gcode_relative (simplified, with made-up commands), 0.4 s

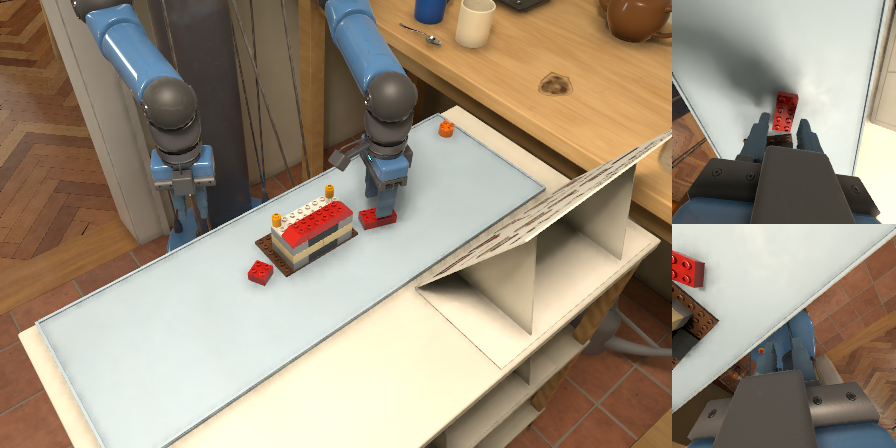R 283 -241 65, 0 0 -100, -50 -87 0, 24. L 460 33 62, -1 0 -100, 94 -33 -1, 41. Base. Camera 974 -502 804, -51 44 -74, 63 78 3

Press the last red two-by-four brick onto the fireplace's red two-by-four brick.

T2 G91 G1 X0.7 Y1.3 Z-8.8 A0.1 B-0.2 C0.3 S41.2
